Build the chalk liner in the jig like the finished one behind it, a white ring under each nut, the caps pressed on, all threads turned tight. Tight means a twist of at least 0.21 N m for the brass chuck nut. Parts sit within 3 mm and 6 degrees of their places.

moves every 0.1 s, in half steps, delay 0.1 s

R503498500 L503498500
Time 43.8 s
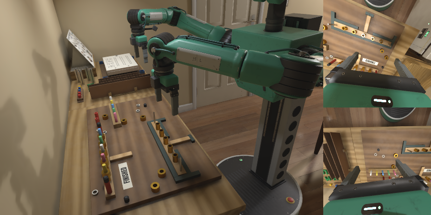C530 R466594546501600500545500411110e517551624 L498599424500600499545500411110e580558381

L509498505500502500500
L519498515502504501500
L536498532502508501500
L554498547500514500500
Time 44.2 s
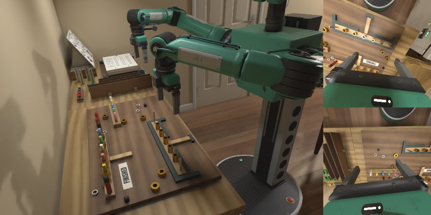C530 R466594546501600500545500411110e517551624 L500599426500600500543500410110e581558381

L573498565500520500500e513494490
L586496581500524500500e511494493
L597496593501526498500e507492498
L604498601501528498500e500490503
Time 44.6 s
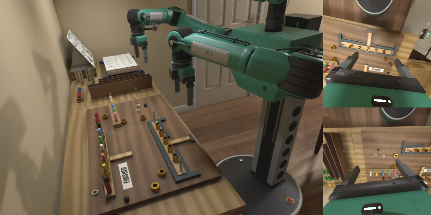C530 R466594546501600500545500411110e517551624 L516599441499600499528500404110e584557378

L612498607501530498500e491488511
L616498611501532498500e482484522
L616498611501532498500e475482531
L615498609501532498500e466478542
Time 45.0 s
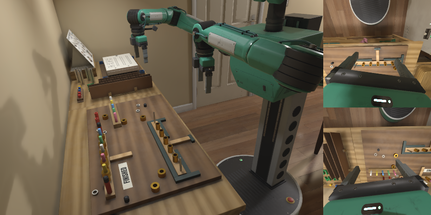C530 R466594546501600500545500411110e517551624 L540599464499600499506499400110e583554380

L608498604501530498500
L600498595501528498500
R504498498 L589498584501524498500
L575498572501520498500
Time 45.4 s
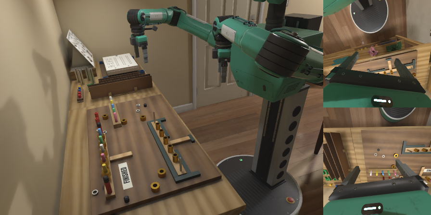C530 R466594547501600500545500411110e517551624 L563599485499600499484499401110e575548391

L557498554503516500500
L540498536501510498500
L523498519501506498500
hold
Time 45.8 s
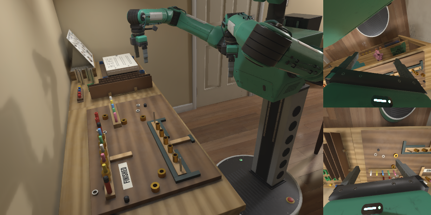C530 R466594546501600500545500411110e517551624 L573599495500600499474499403110e569544402

L504500501
hold
hold
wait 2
L506498499
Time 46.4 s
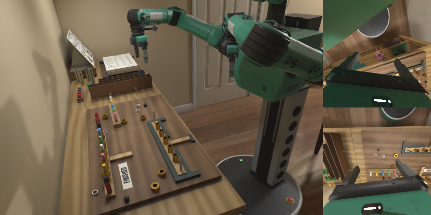C530 R466594546501600500545500411110e517551624 L574599496500600500473500404110e568544403

hold
hold
L504498498
B502502504
B506507516
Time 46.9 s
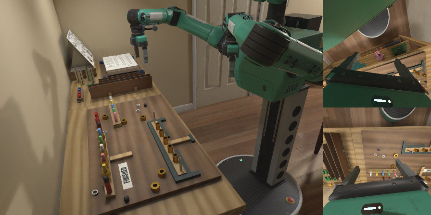C530 R466594546501600500545500411110e517551624 L574599496500600500473500404110e569544403

B511513531
B517519545
B521525556
B524529565
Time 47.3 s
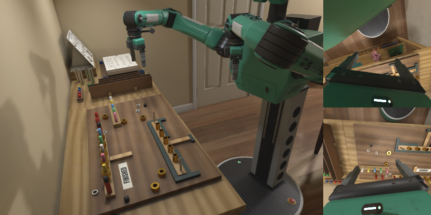C530 R463594526501600500552499415110e506551606 L574599484500600500482500402110e577544391

B525531570
B526531571
B525530569
B522527564
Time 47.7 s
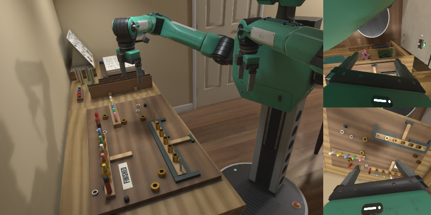C530 R461594473501600501569500427110e488551562 L579599455500600500502500400110e600544365

B519523554
B515518542
B510512528
L501498506 B505505513
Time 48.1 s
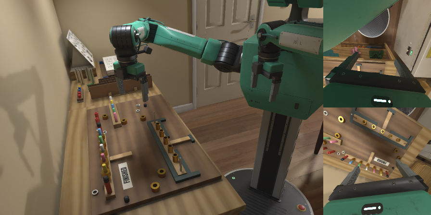C530 R468594432501600501580500440110e479551525 L587599434500600500519500402110e623544349

hold
hold
hold
hold
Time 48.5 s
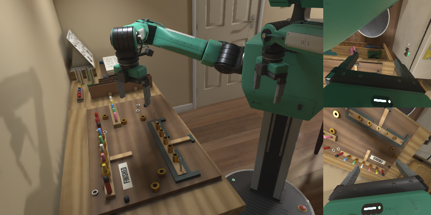C530 R469594428501600500581500441110e478551519 L588599432500600500521500402110e626544347

hold
hold
hold
hold
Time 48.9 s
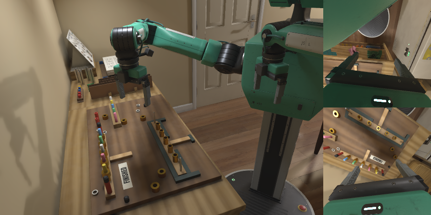C530 R469594427501600501581500441110e478551519 L588599431500600500521500402110e626544347

hold
R486500517499502502500
R467504537499506502461
R445520561499512502500
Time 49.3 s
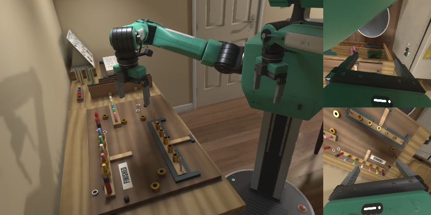C530 R468594429500600500581500441110e478552521 L588599432500600500521500402110e626544347

R428540578500518500460
R420552585500526500460e504552558
R420556585500530500466e508548556
R422556583502532501500e509548549
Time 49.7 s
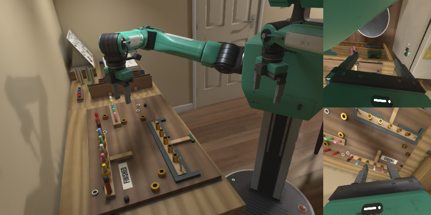C530 R453602444500600500572499431045e479563533 L588599432500600500521500402110e626544347

R424558583502532501500e510548544
R423562582500534500500e513542541
R423564582499534502500e509540530
R423564582500532503500
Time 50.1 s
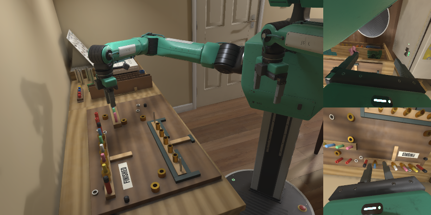C530 R436616463501600500553499415032e482573543 L588599432500600500521500402110e626544347

R424564580502532501500
R425566578500532500500
R427570577500532500500
R432572574500528503500
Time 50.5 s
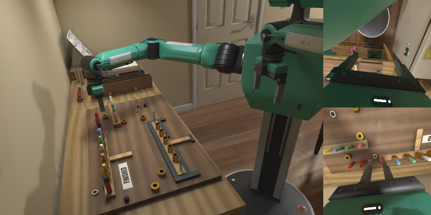C530 R419631481501600500531500405032e484579548 L588599432500600500521500402110e626544347

R440568564500522503500
R459554544499514502500
R478536521499508502500
R494518508
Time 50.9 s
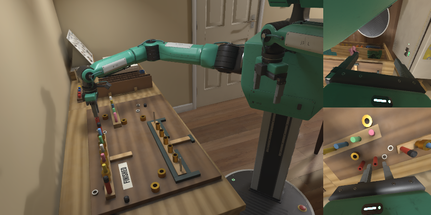C530 R406646495500600500514499401032e483581547 L588599432500600500521500402110e626544347

R502504501502500501500
hold
hold
R503496500
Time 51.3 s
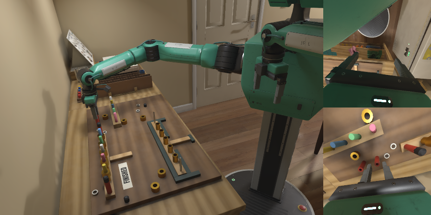C530 R405649496500600500513500401032e483581547 L588599432500600500521500402110e626544347

hold
R503494500
R506492499
hold
hold
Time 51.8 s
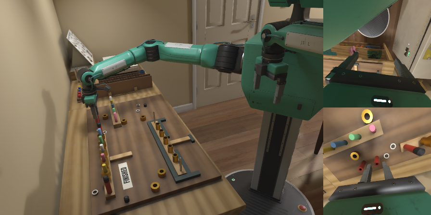C530 R405648496500600500513500401032e483581547 L588599432500600500521500402110e626544347

hold
R503510500500504500500
R504524501500508500500
R504530501500508500500
R503528500500508500500
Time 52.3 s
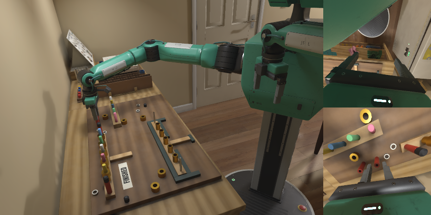C530 R405651496500600500510500400032e483581547 L588599432500600500521500402110e626544347

R503518500500508500500
R503508500499506502481
R503500500499504502500
hold
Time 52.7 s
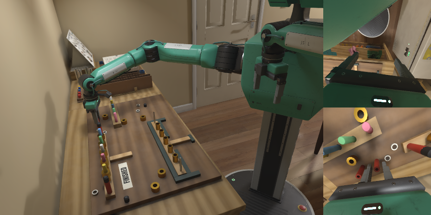C530 R405656496500600500504500400020e482581546 L588599432500600500521500402110e626544347

hold
R502492501
R503470503500500500496
R504444501500498500500
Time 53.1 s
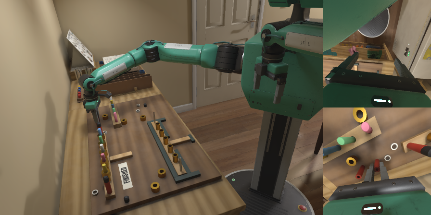C530 R405656496500600500504500400017e482582546 L588599432500600500521500402110e626544347

R508432499500496500500
R515432491500494500500
R538442472500494500500
R564452447500492500500
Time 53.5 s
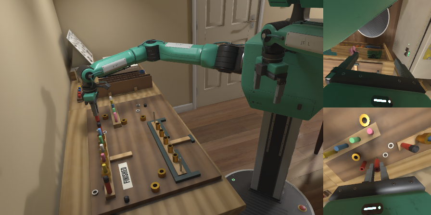C530 R406643495500600500506500400017e484581548 L588599432500600500521500402110e626544347

R583460431500490500500
R592466423501490498500
R596474421501492498500
R597478419500492500500
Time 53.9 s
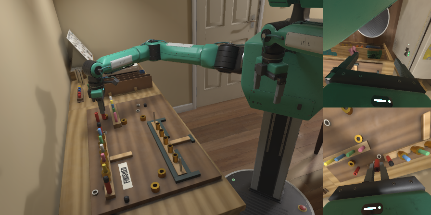C530 R422634481499600500513500401017e485582550 L588599432500600500521500402110e626544347

R597480416498490499500
R597480416498490499500
R598484418500492497500e483472460
R598486418501492498500
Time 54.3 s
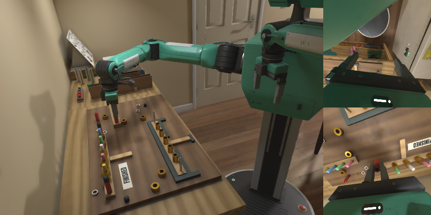C530 R442630462499600500520500402017e483580546 L588599432500600500521500402110e626544347

R597484416500490500500
R598488418498490499500
R598488418498492499500e480460432
R598492418498492499500
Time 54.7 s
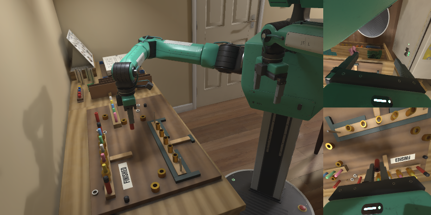C530 R462627444499600500526500404017e478573536 L588599432500600500521500402110e626544347

R597492416500490500500
R597494416500490500500
R598496418498492499500e491464400
R596498418498492499500e497464397
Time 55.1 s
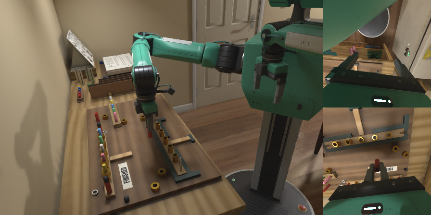C530 R482626426499600501533501406017e474565518 L588599432500600500521500402110e626544347

R592504423498492499500e502472393
R584510429498494499500e505482403
R559514450498496499500
R536516472
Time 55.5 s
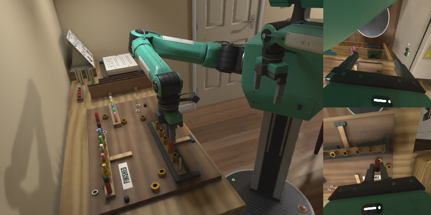C530 R501628408500600500538500407017e474558496 L588599432500600500521500402110e626544347

R516510490500498500500
hold
hold
hold
